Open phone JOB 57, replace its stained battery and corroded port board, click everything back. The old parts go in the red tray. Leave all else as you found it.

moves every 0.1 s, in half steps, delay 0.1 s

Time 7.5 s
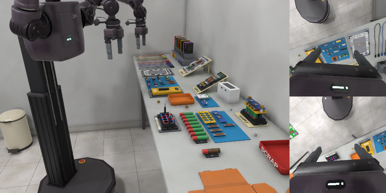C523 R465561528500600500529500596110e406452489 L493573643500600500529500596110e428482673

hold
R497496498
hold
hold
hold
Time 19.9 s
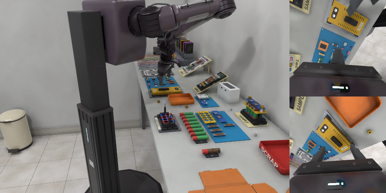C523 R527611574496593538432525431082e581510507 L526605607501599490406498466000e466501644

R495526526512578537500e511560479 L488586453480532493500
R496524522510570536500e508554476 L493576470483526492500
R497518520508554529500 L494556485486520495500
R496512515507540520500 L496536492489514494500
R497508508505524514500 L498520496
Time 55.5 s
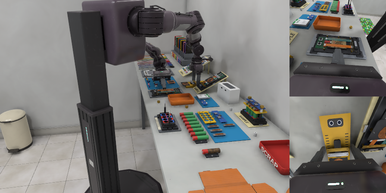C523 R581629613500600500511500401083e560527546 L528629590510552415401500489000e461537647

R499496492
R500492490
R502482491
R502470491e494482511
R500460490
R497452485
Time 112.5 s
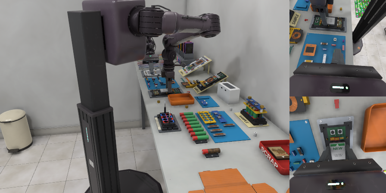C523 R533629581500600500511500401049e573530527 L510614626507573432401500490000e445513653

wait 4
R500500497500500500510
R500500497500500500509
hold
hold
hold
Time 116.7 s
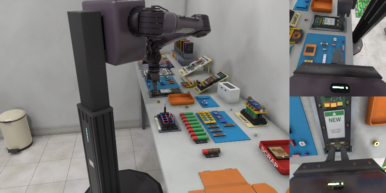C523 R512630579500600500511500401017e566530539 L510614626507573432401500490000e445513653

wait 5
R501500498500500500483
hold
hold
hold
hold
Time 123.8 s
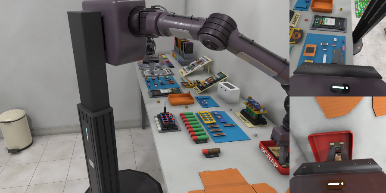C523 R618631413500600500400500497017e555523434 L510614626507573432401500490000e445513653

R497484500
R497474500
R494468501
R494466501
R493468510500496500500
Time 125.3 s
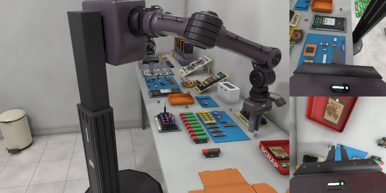C523 R603622457500600499418500443017e544521426 L510614626507573432401500490000e445513653

R454500626502454501500
R454500626502454501500
R455498624501452498500
R455498624501452498500
R453498623502454501500
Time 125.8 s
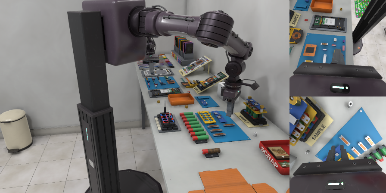C523 R591622492500600500452500413017e558522436 L510614626507573432401500490000e445513653

R453498623502454501500e574508577
R456498623500454500500e575502593
R461496616500456500500
R461498604500460500500
R467500586502466501500
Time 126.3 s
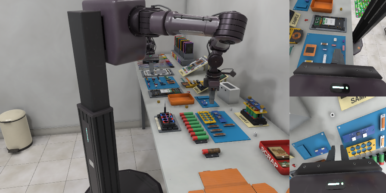C523 R580621525500600500493500400017e575524460 L510614626507573432401500490000e445513653

R474504563502474501500
R483504542500484500500
R491506521501492498500
R497506508
R498504499
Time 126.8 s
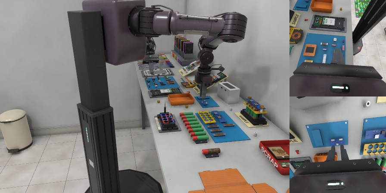C523 R575623538500600500511500401017e579525470 L510614626507573432401500490000e445513653

R498502499
hold
hold
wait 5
R500498497
hold
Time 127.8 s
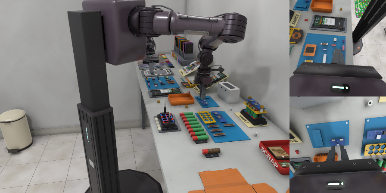C523 R575624538500600500510500401017e579526470 L510614626507573432401500490000e445513653

hold
R498500499
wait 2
R498502499
R500506500
R501514498500498500500
R501518498
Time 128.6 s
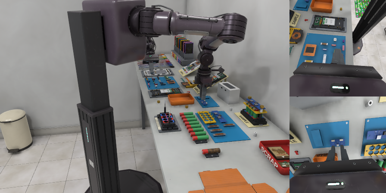C523 R575625538500600500510500401017e579526471 L510614626507573432401500490000e445513653

R498520499
R498518499
R498512499
R498506499
hold
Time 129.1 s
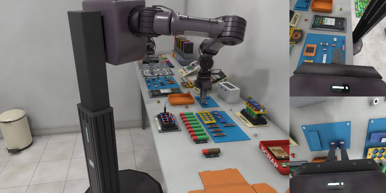C523 R575630538500600500511500401017e580528472 L510614626507573432401500490000e445513653

R497500498
hold
hold
R498500499500500500483
hold
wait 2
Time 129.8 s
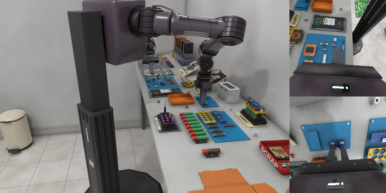C523 R575630538500600500511500401017e580528472 L510614626507573432401500490000e445513653

hold
hold
hold
R498496499
R498490499
R496480502
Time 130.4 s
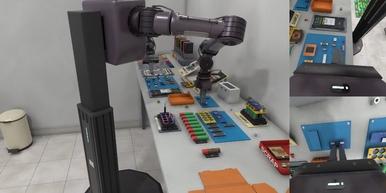C523 R575629538500600500511500401008e580528472 L510614626507573432401500490000e445513653

R489472504
R475468513
R461468525
R442476536e512492550
R427484545
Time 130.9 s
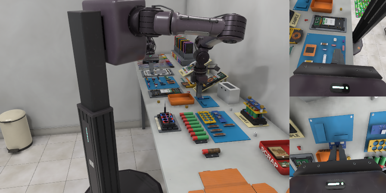C523 R567622544500600500511500401008e581526477 L510614626507573432401500490000e445513653

R416490554e510500589
R408496558e506496603
R405498558e498490614
R403498557e488490617
R405498558e479502613
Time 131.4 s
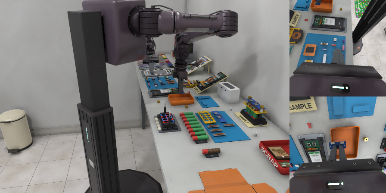C523 R542621560500600500511500401008e582524505 L510614626507573432401500490000e445513653

R406500559e468500614
R409500556e462488609
R414500553
R426506544
R440512535
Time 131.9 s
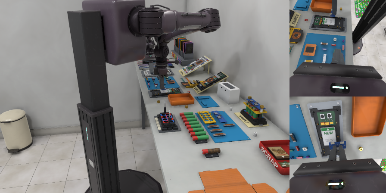C523 R519621575500600500511500401008e571525532 L510614626507573432401500490000e445513653

R460516522
R476518512
R489518504
R497514500
R500508497
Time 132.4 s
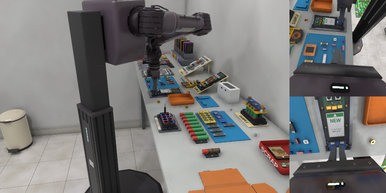C523 R512626579500600500511500401008e566529538 L510614626507573432401500490000e445513653

hold
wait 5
R501500496
hold
hold
R500498497
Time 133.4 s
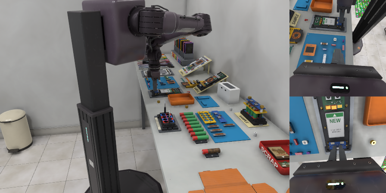C523 R513627579500600500511500401008e567529538 L510614626507573432401500490000e445513653

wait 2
R500502497
R498504499
R497508498
R498510496500498500500
R500512497
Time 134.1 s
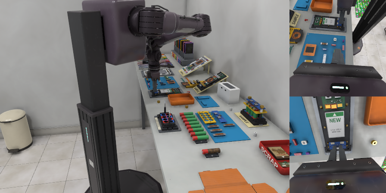C523 R512628579500600500512500401008e566530538 L510614626507573432401500490000e445513653

R500512497
hold
R500502497
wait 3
R500500497500500500511
hold
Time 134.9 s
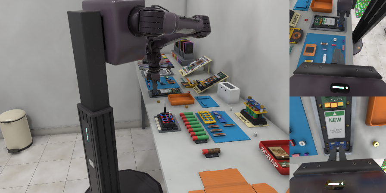C523 R512630579500600500512500401008e566531538 L510614626507573432401500490000e445513653

hold
hold
hold
R500496497
R501488498
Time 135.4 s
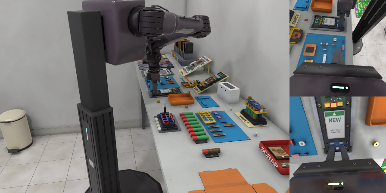C523 R512630579500600500512500401019e566531538 L510614626507573432401500490000e445513653

R501482498
R507478498
R518476499
R537480501
R557488501500502500500e521480473
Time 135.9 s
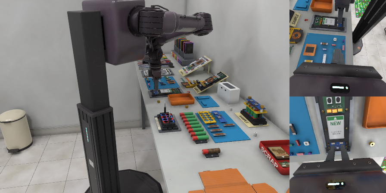C523 R517625579500600500512500401019e569528535 L510614626507573432401500490000e445513653

R576494503e524480465
R592496505e529482456
R604498506e527482455
R609498506
R606500506
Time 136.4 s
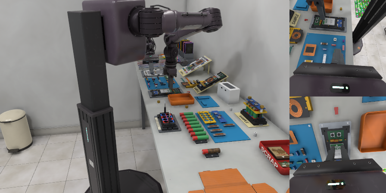C523 R542624581500600500511500401019e576522524 L510614626507573432401500490000e445513653

R599502506
R585508505
R569516502
R547524501501502498500
R526526499
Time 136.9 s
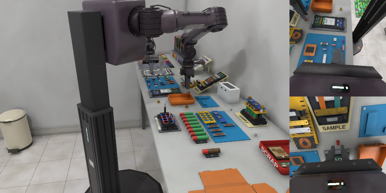C523 R564627583500600500511500401019e578523519 L510614626507573432401500490000e445513653

R511526499
R504520498500500500500
R500514497
hold
hold
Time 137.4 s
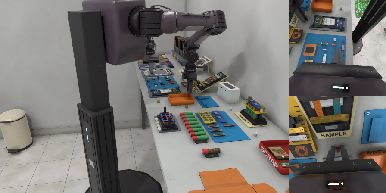C523 R566633583500600500510500401019e577526520 L510614626507573432401500490000e445513653

hold
R500498497500500500481
hold
hold
R498500499
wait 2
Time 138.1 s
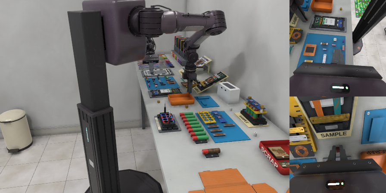C523 R566632583500600500510500401011e577525520 L510614626507573432401500490000e445513653

R500498497
R500494497
R497486498
R492476497
R481470495
R464468495e498482509
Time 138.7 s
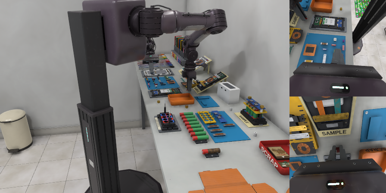C523 R564628583500600500510500401011e578523519 L510614626507573432401500490000e445513653

R444474495
R428482495
R426492494
R434500494
R448506495
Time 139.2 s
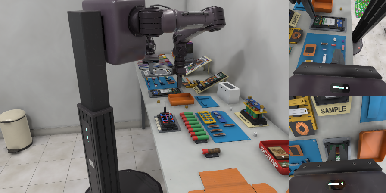C523 R546624582500600500511500401011e576523523 L510614626507573432401500490000e445513653

R468508496
R484510495
R494510495
R500506497
hold
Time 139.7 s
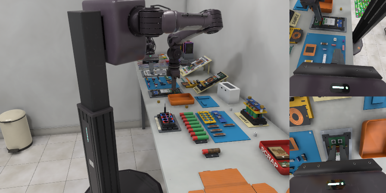C523 R541627582500600500510500401011e575525525 L510614626507573432401500490000e445513653

R500500497
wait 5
R501500498
R500502500
R498504499500502500500
R500504497
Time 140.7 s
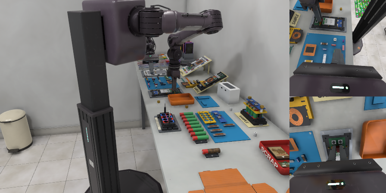C523 R542628582500600500510500401011e575525525 L510614626507573432401500490000e445513653

R500504497
R500504497
hold
R500502497
hold
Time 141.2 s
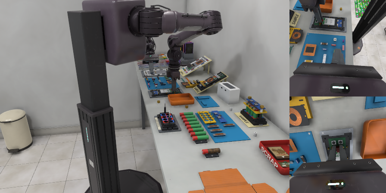C523 R541629582500600500510500400011e575526526 L510614626507573432401500490000e445513653

hold
hold
R500500497500500500510
R500500497500500500505
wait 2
R501498498
R501496498
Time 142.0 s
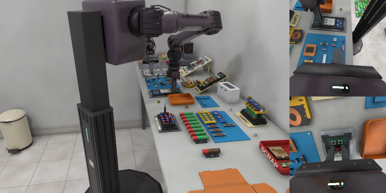C523 R541629582500600499510500400016e575526526 L510614626507573432401500490000e445513653

R500494497
R498490499
R497490500
R498490503
R498494506
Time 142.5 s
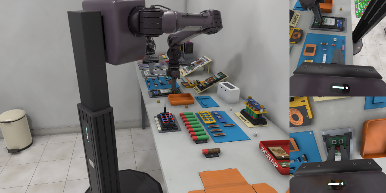C523 R541627583500600500510500400016e575525526 L510614626507573432401500490000e445513653

R497498508501498498500
R496502505
R498502503
R500504500
R500506497
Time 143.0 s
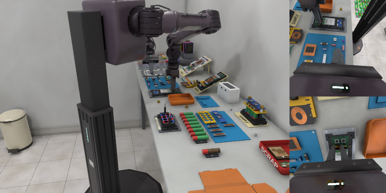C523 R541627585500600500510500401016e574525528 L510614626507573432401500490000e445513653

R500508497
R498508499
R500510497
R500510497
hold
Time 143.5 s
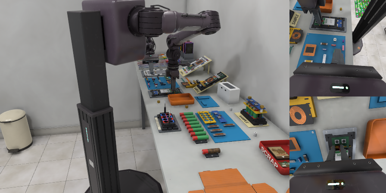C523 R541628585501600500511500401016e573526528 L510614626507573432401500490000e445513653

hold
R500508497
R500504497
R500498497502500501500 L500498497
R500492497
R500490497
R500492497
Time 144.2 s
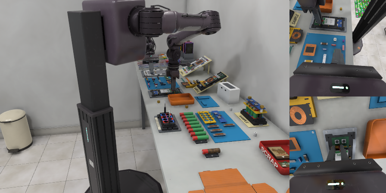C523 R541627585500600500511500401016e574526527 L510614626507573432401500490000e445513653

hold
hold
hold
R500496497500500500503
R500492497e498488506
R500486497e498486506
